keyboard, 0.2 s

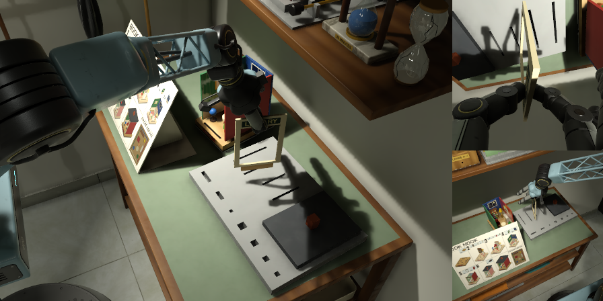R 88 723 812, 41 89 20, -21 -12 97, 0, tips 0 -13 175, 30 100 175, 0 10 177, -30 104 173. Base. Camera 973, 0 71 70, 100 0 0

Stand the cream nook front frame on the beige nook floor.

> a23 r7 w25 k1 e8 j1
